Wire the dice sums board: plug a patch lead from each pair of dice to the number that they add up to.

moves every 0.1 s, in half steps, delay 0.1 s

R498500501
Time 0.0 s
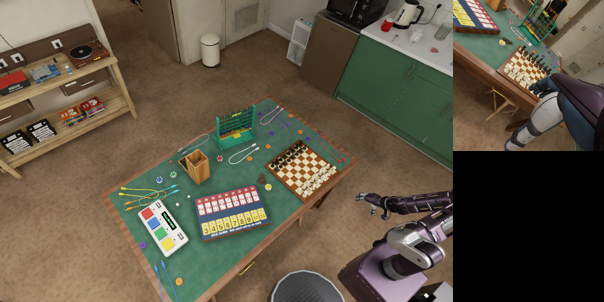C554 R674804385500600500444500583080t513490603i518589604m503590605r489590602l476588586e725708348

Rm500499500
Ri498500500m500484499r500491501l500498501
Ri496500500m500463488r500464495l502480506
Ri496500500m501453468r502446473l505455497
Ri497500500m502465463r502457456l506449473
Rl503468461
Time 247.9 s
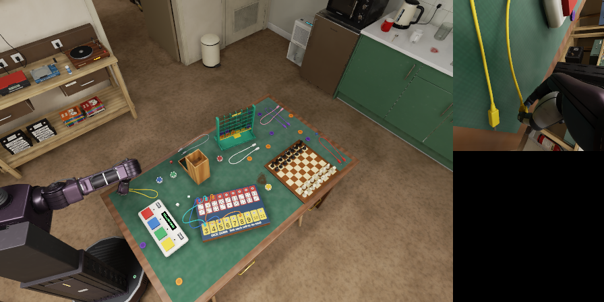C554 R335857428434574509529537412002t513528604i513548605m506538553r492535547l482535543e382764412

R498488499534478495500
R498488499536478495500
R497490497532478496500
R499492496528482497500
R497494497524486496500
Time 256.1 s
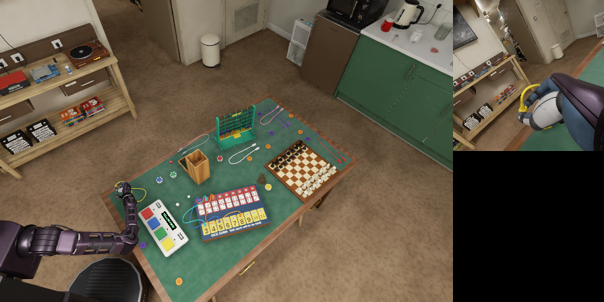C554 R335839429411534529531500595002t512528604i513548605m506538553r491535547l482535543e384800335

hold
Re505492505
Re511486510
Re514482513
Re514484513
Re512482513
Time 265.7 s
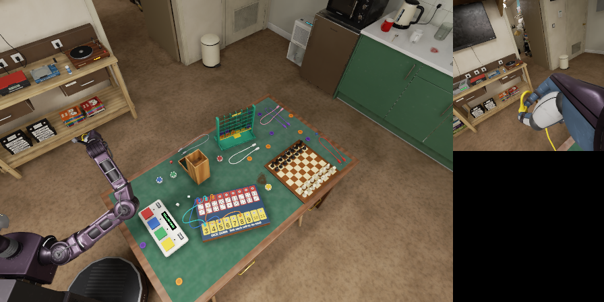C554 R335731430419557514518500598002t512528604i513548605m506538553r491535547l482535543e394751358

B497497500
B493494500
B488489500
B483485500
B479480500
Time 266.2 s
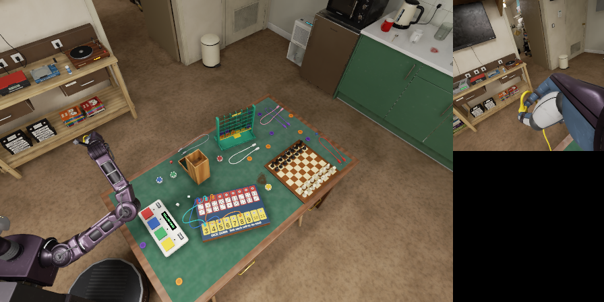C554 R338731427419558514518500598002t512528604i513548605m506538553r491535547l482535543e397751355

B475477500
B472473500
B468470500
B464466500
B460463500
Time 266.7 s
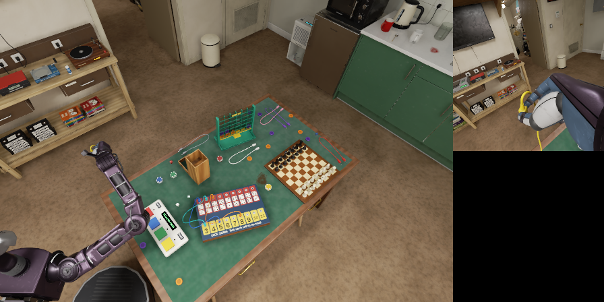C554 R352731413419558514518500598002t512528604i513548605m506538553r491535547l482535543e409751342

B457460500
B454457500
B451454500
B450453500
B447451500
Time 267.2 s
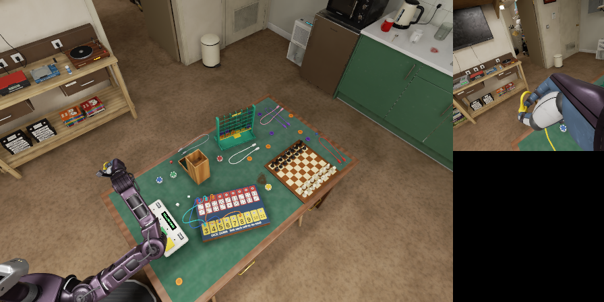C554 R374731389419557514518500598002t512528604i513548605m506538553r491535547l482535543e430751320

B445448500
B444447500
B443446500
B442446500
B443446500
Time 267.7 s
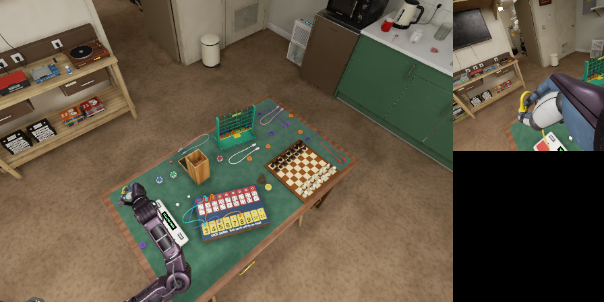C554 R400731361419557514518500598002t512528604i513548605m506538553r491535547l482535543e456751292

B443447500
B443447500
B444448500
B445449500
B447450500
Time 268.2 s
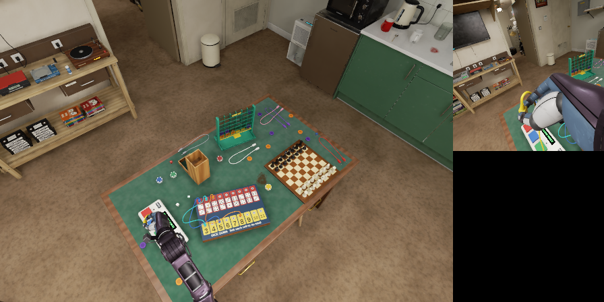C554 R427731332419557514518500598002t512528604i513548605m506538553r491535547l482535543e484751263

B449452501
B451454501
B452456500
B455458500
B459461500
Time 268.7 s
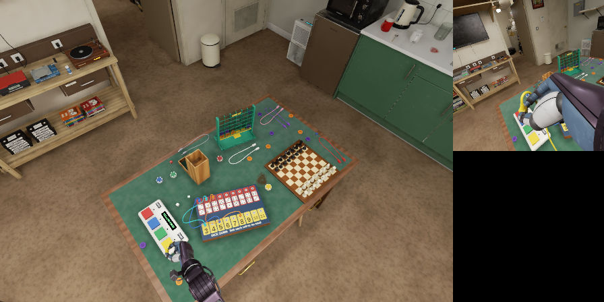C554 R453730304419557514517500598002t512528604i513548605m506538553r491535547l482535543e512751232

B463465500
B466468500
B470472500
B473475500
B478479500
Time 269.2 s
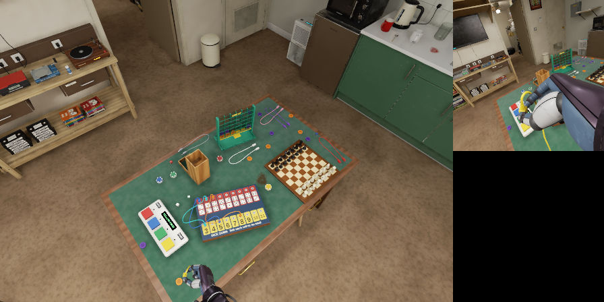C554 R468730288419557514517500598002t512528604i513548605m506538553r491535547l482535543e526751218

B482483500
B487488500
B491492500
B495496500
B500496501
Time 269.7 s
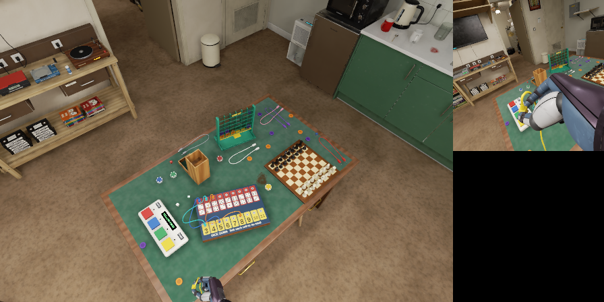C554 R475730281419557514517500598002t512528604i513548605m506538553r491535547l482535543e534751210

B504493502
B508487504
B512480506
B517472508
B520466509
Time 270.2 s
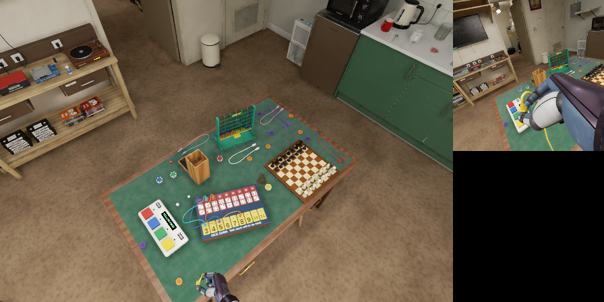C554 R479730285419558513516500599002t512528604i513548605m506538553r491535547l482535543e538751213

B523461511
B527456513
B530451515
B532447516
B535442517
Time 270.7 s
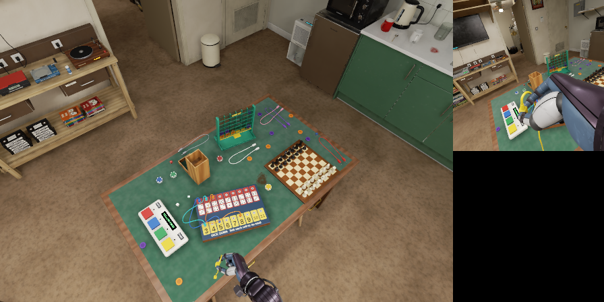C554 R495730301419558510512500599002t512528604i513548605m506538553r491535547l482535543e556751230

B536440517
B538438518
B539436519
B540436519
B540435519
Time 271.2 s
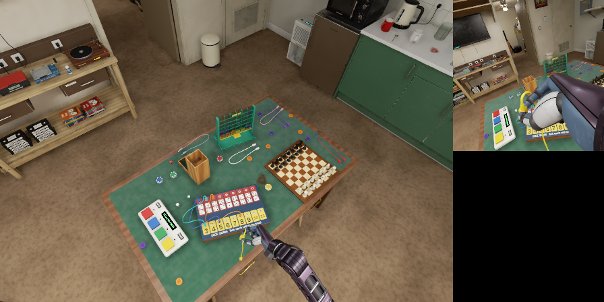C554 R517731325418557504505500600002t512528604i513548605m506538553r491535547l482535543e582751257

B540435519
B538437519
B537439518
B536440517
B534443516
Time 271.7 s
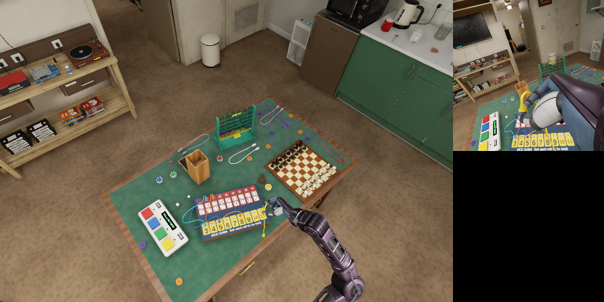C554 R537731350418557499499500600002t512528604i513548605m506538553r491535547l482535543e606751288

B531448515
B529453514
B526457513
B522463511
B519469509
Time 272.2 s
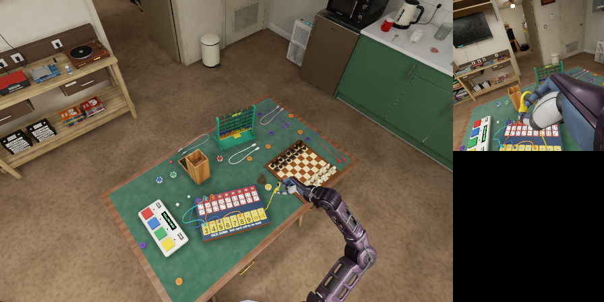C554 R553731373418557494493500600002t512528604i513548605m506538553r491535547l482535543e627751317

B515476507
B511482506
B507488504
hold
hold
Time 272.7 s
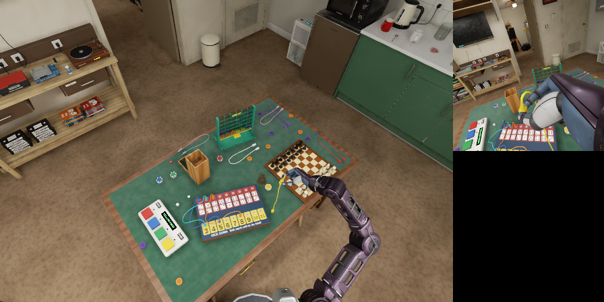C554 R557731380418557493491500600002t512528604i513548605m506538553r491535547l482535543e632751325

hold
hold
hold
hold
hold
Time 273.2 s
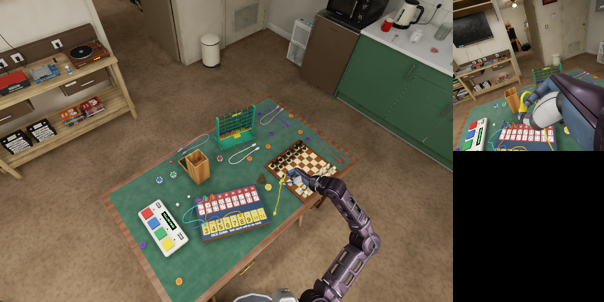C554 R557731380418557493492500600002t512528604i513548605m506538553r491535547l482535543e633751325

hold
hold
hold
hold
hold
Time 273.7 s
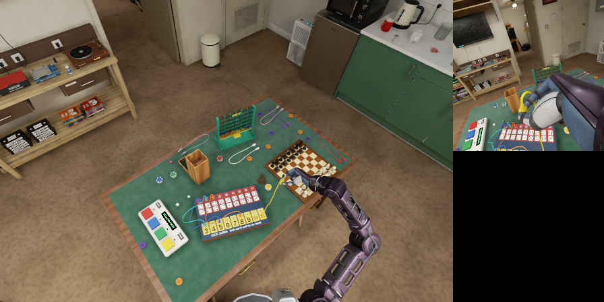C554 R557731380418557493492500600002t512528604i513548605m506538553r491535547l482535543e633751325

hold
hold
hold
hold
B504501501
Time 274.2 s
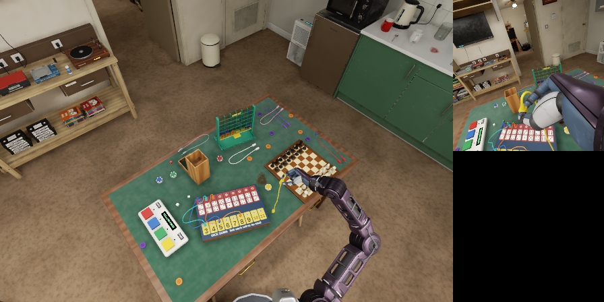C554 R557731380418557493492500600002t512528604i513548605m506538553r491535547l482535543e633751325

B515504503
B528508505
B533509506
B524507505
hold
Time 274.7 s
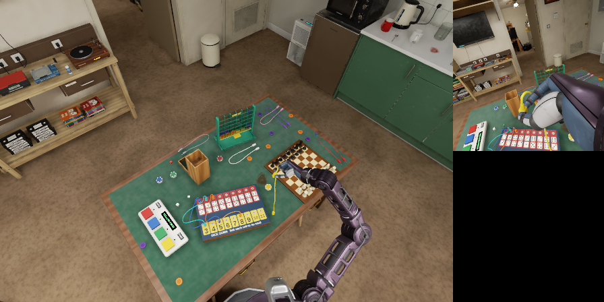C554 R549731390419558492490501600002t512528604i513548605m506538553r491535547l482535543e627751334

hold
hold
hold
hold
hold
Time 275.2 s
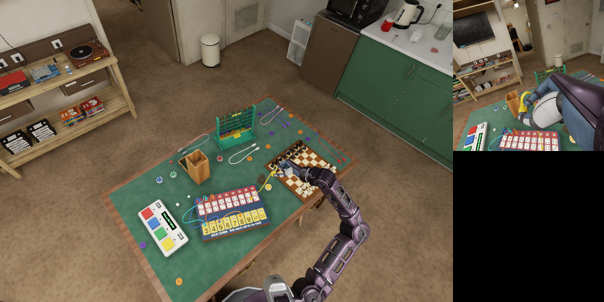C554 R549730389419557492490500599002t512528604i513548605m506538553r491535547l482535543e625751337

hold
hold
hold
hold
hold
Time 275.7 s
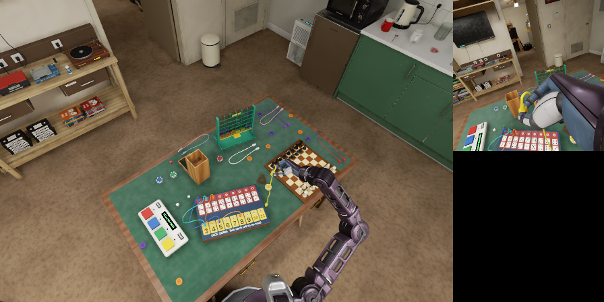C554 R549731390419557492490500599002t512528604i513548605m506538553r491535547l482535543e625751337

hold
hold
hold
hold
hold
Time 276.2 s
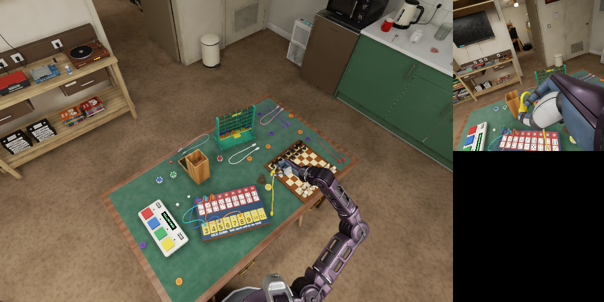C554 R549731390419557492490500599002t512528604i513548605m506538553r491535547l482535543e625751337

hold
hold
hold
hold
hold
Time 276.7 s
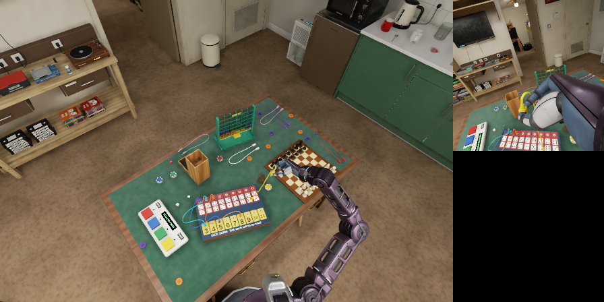C554 R549731390419557492490500599002t512528604i513548605m506538553r491535547l482535543e625751337

hold
hold
hold
hold
hold
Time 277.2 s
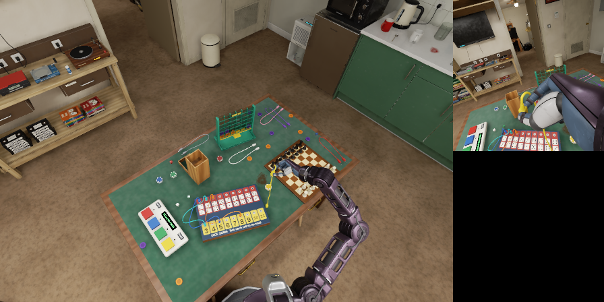C554 R549731390419557492490500599002t512528604i513548605m506538553r491535547l482535543e625751337

hold
hold
hold
hold
hold
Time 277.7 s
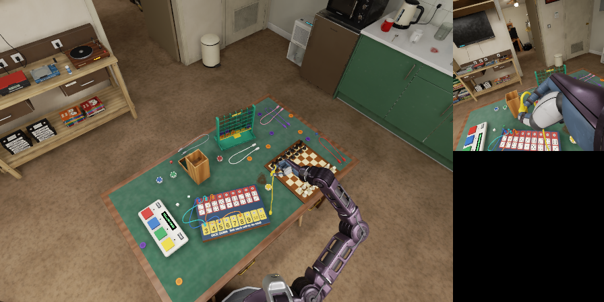C554 R549731390419557492490500599002t512528604i513548605m506538553r491535547l482535543e625751337

R494508493501500489500
R489520489503500481500
R486538485503500479500
R487552489502500483500
R492556494501500489500
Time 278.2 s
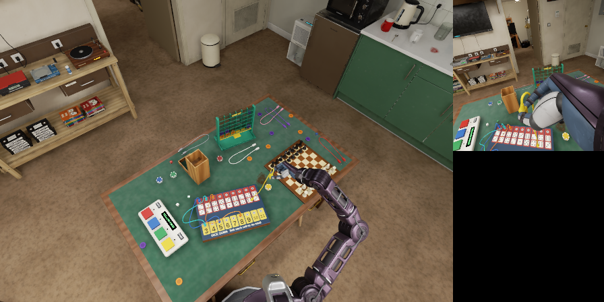C554 R547736388425566493490500600002t512528604i513548605m506538553r491535547l482535543e625750337

R495550495
R492534494
R490522492
R487514489
R486514487
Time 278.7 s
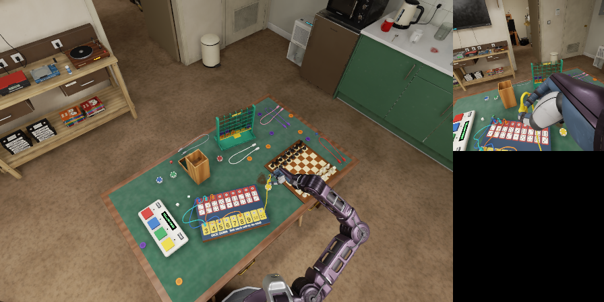C554 R546745387427568493490500600002t512528604i513548605m506538553r491535547l482535543e627755336

R487514489
R489514490
R490508494
hold
hold
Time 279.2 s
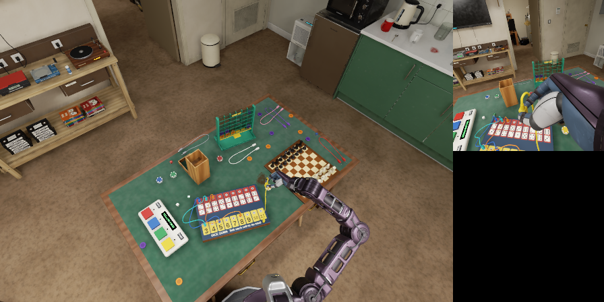C554 R544748385427568493490500599002t512528604i513548605m506538553r491535547l482535543e628756336

hold
hold
hold
hold
hold
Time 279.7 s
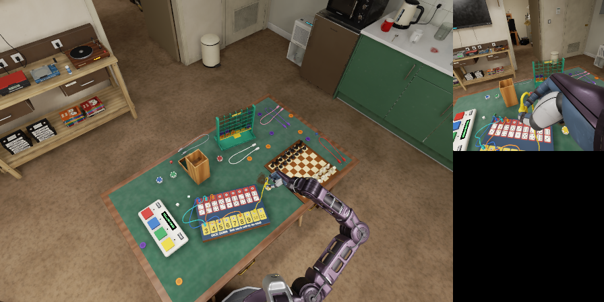C554 R544748386427568493490500599002t512528604i513548605m506538553r491535547l482535543e628756337

hold
hold
hold
hold
hold
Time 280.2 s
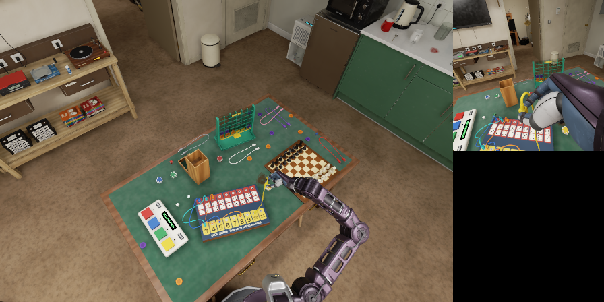C554 R544748386427568493490500599002t512528604i513548605m506538553r491535547l482535543e628756337

hold
hold
hold
hold
hold
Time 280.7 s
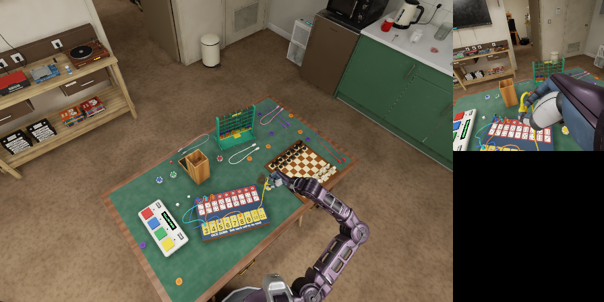C554 R544748386427568493490500599002t512528604i513548605m506538553r491535547l482535543e628756337

hold
hold
R491496506
R487492514
R485486514
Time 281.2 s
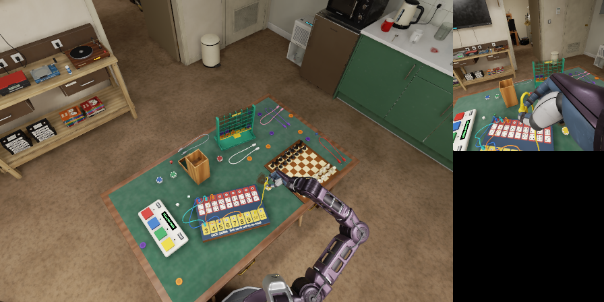C554 R543748386427568493490500599002t512528604i513548605m506538553r491535547l482535543e627755337

R490482509
R495478503
R498474499
R496460501e486476502
R491446506e476468504
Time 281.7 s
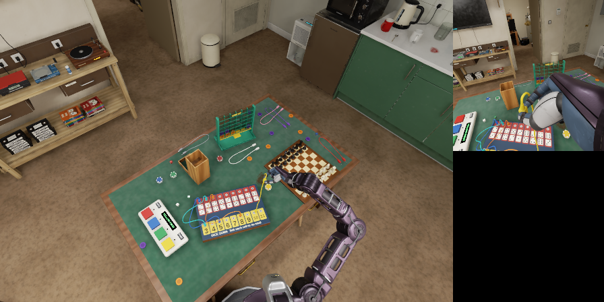C554 R542743388427568493490500599002t512528604i513548605m506538553r491535547l482535543e624753339

R489432511e467460507
R489428511e461458508
R491424506e465450499
R494424502e468444490
R500430494e476446481
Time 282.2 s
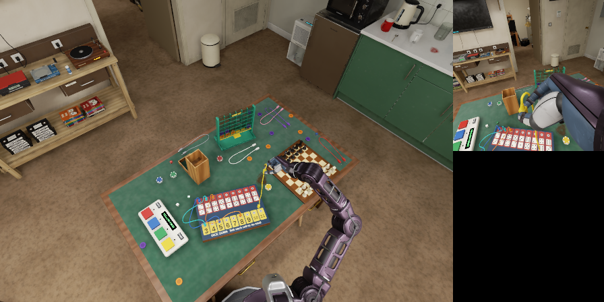C554 R540727391427568492490500599002t512528604i513548605m506538553r491535547l482535543e616743340

R507440488e486454477
R516470481e508474475
R519504478e528500480
R514554484e546532488
R508590490e554550494
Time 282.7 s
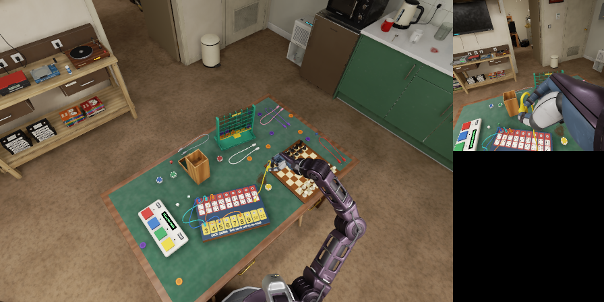C554 R543720388427568493490500599002t512528604i513548605m506538553r491535547l482535543e615735335

R503602495e552556494
R502592493e543554497
R505576486
R510558483
R511538480
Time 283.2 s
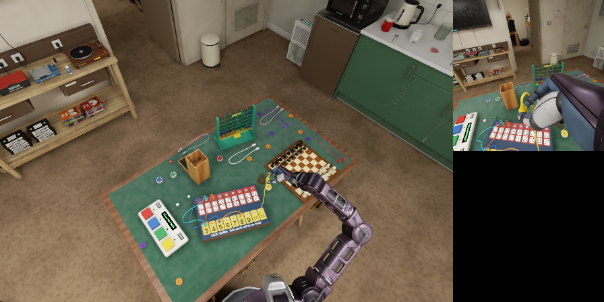C554 R545742386427568493490500600002t512528604i513548605m506538553r491535547l482535543e627749333

R510524483
R503516487
R498514492
R493514496
R493512498
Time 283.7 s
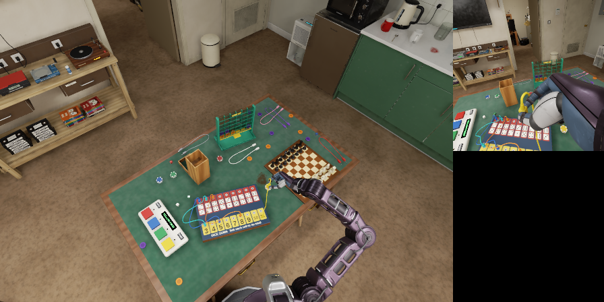C554 R546747383427568493490500599002t512528604i513548605m506538553r491535547l482535543e630752332

R496508499
hold
R498500499
hold
hold
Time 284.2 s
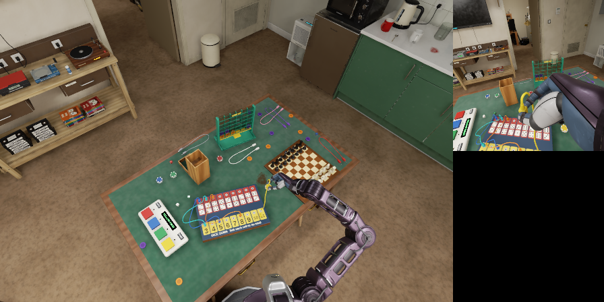C554 R546748383427568493490500599002t512528604i513548605m506538553r491535547l482535543e630752332

hold
hold
hold
hold
hold
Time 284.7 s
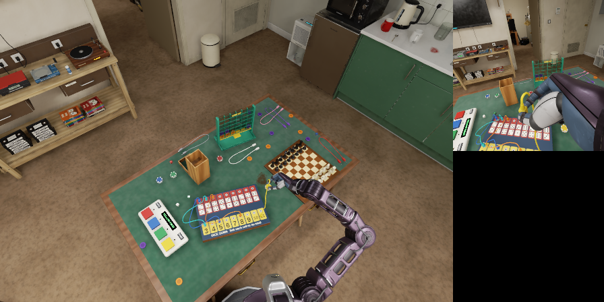C554 R546748383427568493490500599002t512528604i513548605m506538553r491535547l482535543e630752332

hold
hold
hold
hold
hold
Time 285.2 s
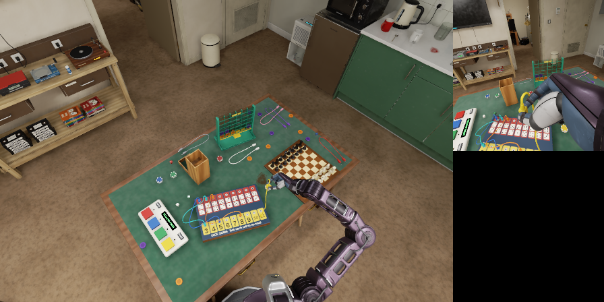C554 R546748383427568493490500599002t512528604i513548605m506538553r491535547l482535543e630752332

hold
hold
hold
R471500493
R444500490
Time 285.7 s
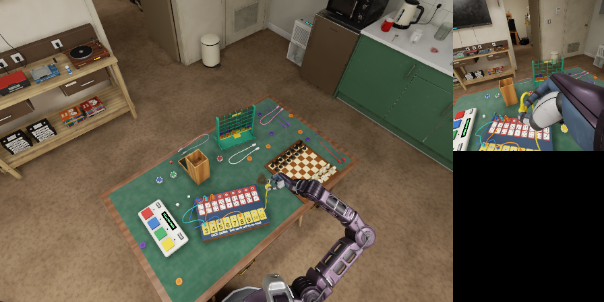C554 R545748383427568493490500600002t512528604i513548605m506538553r491535547l482535543e630752332

R420502486
R418504487
R421506484e460472521
R429508482e461472517
R430510479e461474517
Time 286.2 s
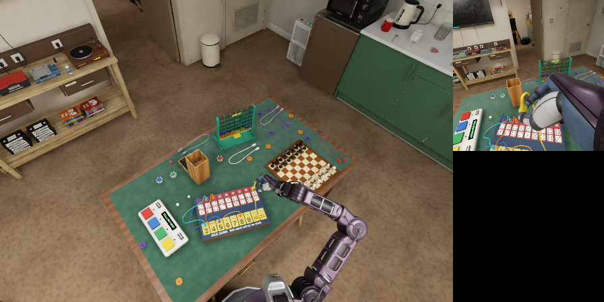C554 R528749381427568493490500599002t512528604i513548605m506538553r491535547l482535543e622747337

R430514479e460480519
R432522479e462484519
R437536480
R445558482
R453574486
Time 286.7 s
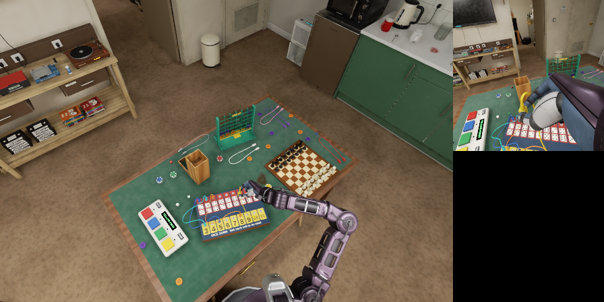C554 R513755376427568493490500599002t512528604i513548605m506538553r491535547l482535543e612742342

R458584489
R459584486500502500500
R459586486e470524527
R460584488e464524526
R461588494
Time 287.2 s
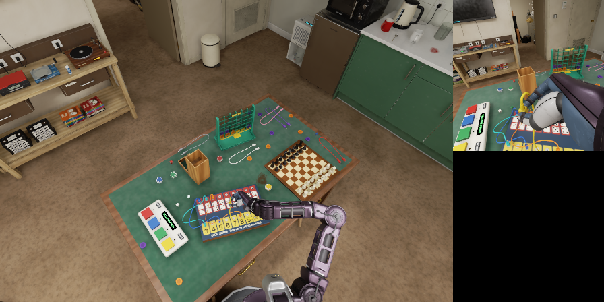C554 R503775373427568493491500600002t512528604i513548605m506538553r491535547l482535543e605747348

R466594503499502498500
R477598523499504498500
R489598542499506498500e481560524
R497598559e491564519
R502596568498504501500e492560515
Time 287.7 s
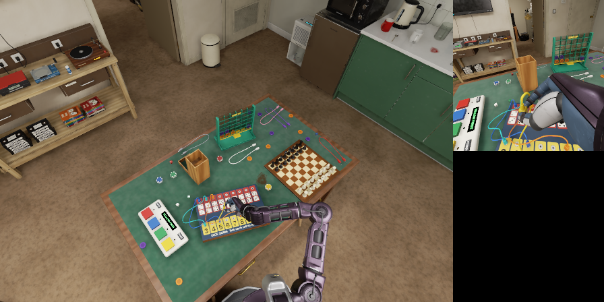C554 R497798378428569495493501600002t512528604i513548605m506538553r491535547l482535543e598758355

R503594572498506501500e489562513
R499594573499506498500e476556513
R489590575
R480586578499504498500
R472582580
